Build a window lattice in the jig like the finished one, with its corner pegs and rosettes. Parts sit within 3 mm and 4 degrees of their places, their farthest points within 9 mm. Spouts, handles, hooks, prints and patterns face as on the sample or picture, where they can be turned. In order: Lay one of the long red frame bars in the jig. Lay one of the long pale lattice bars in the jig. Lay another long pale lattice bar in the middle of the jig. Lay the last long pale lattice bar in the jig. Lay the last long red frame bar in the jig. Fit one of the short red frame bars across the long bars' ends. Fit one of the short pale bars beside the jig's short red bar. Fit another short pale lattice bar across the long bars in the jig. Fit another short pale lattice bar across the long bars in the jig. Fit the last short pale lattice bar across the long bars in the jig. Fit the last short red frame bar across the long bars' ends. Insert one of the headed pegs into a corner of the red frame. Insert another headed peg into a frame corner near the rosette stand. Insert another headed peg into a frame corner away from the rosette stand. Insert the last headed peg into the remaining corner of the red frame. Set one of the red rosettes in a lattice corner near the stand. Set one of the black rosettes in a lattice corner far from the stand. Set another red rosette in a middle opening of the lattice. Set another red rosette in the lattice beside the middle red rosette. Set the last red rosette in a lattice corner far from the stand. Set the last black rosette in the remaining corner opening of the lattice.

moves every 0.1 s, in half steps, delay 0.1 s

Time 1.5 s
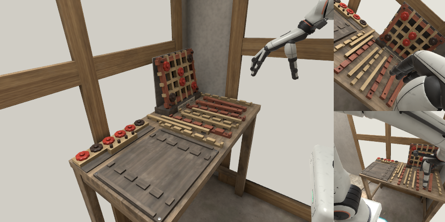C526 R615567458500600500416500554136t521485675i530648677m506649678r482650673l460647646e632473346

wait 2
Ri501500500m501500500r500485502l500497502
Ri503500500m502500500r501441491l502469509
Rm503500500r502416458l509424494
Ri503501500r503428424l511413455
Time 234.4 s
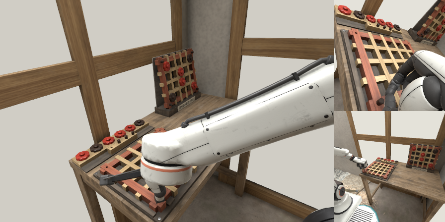C526 R486616347498600506487494599000t524558653i527572656m510564589r486561579l469560572e590515294

hold
hold
R498514499t503515492i503485490m500501499r500501498l500501499
R498528496502500501500t502510495i502490494m500501496r500501497l499501498
R499528497t502505497i502495496r500501497l499501497
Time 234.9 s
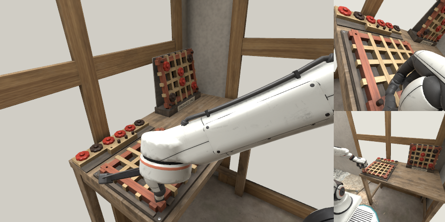C526 R485618346498600506488494599000t523558653i527572656m510565588r486561578l469560571e588514294

R500520500t501500499i500499499m500501496r500501497l499501498
R502518501t500497500i497502500m500500501r500501500l501500500
R502520501i498502500m500498505r500499504l502498504
R504522500m499497508r500498506l502497506
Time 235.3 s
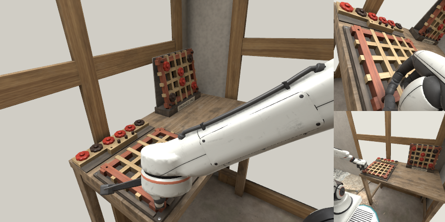C526 R485623346498600507488493599000t524556653i528573655m510565585r486562576l468561569e587514295

R504528500t501506498i501495498m499498508r500497507l502497506
R503528499t503514495i502488495r500499504
Rt503518493i503484493m500501500r499500500l501500500
R506524502m500501497r499501497l500501498
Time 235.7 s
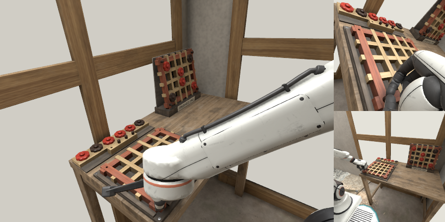C526 R485624346496600507487493599000t523557650i528572652m509563594r486560584l469557576e586514295

R510524504
R508526505t504518494m500500497r500501497l500501498
R506526506t501497504i499504505m500498514r500497513l501497511
Rt501499504i499503505
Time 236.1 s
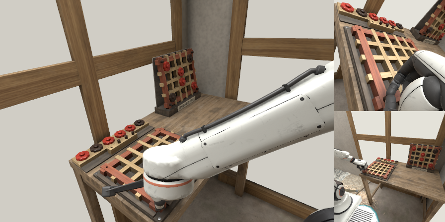C526 R485623346496600507487493599000t523556651i528571652m509563590r486560581l469559573e586514295

Rt502500504r500498511
Ri499502504
hold
hold
R505506503t501498502i499502502
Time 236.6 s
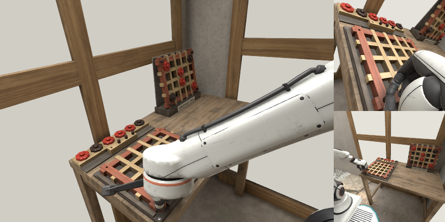C526 R485623346496600507487493599000t523556651i527572653m509561605r486557594l470555585e587514295

R505484503t503506499i501495499m500501497r500500497l501501497
R505468503t503514493i503487493m500500495r500500496l501501496
R502460501t503518491i503484490r500500496
R500474500i503485491m500500495r500500496l501501496
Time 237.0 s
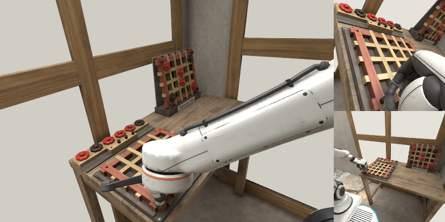C526 R486619347498600507488493599000t524556653i527571654m509562601r486557591l470556582e590515294

Rm500500496r500500496
Ri503485491m500500496r500501496l501501497
R502500501m500500496r500501496l500501497
R501500503
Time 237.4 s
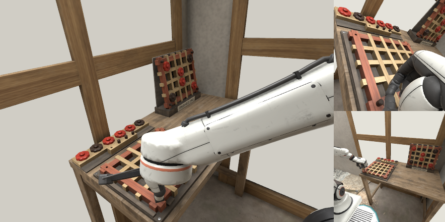C526 R485616347498600507487493599000t523557653i527571654m509562596r486558586l470558577e590515294

R490500520t503510495i502493495m500500501r500499500l501500500
R476500542t501496500i499508500m500498505r500501504l500499502
R462500563t501486503i498519502m499500510r500499505l501496505
R451500580t500485503i498519503m499501509l501497505
